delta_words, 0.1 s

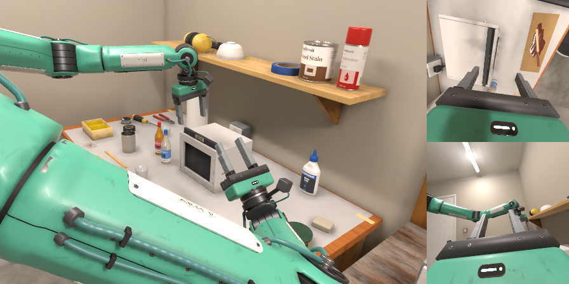R 55 325 709, -44 -65 62, 82 0 58, 49. L -55 390 1077, 11 99 5, -76 12 -64, 85. Camera 660, 2 41 91, 100 -5 0

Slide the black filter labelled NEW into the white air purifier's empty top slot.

R right 0 tipaway 0 L left 22 up 18 near 21 tipaway 2 tipright 3 open 6
